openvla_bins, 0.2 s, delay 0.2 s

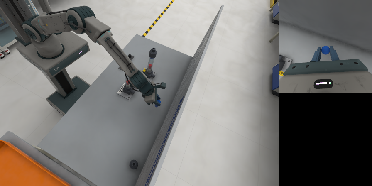R 106 46 798, 49 48 73, -6 85 -52, 29. Camera 1664, 9 -51 -85

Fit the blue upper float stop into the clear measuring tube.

112 102 109 128 136 142 0
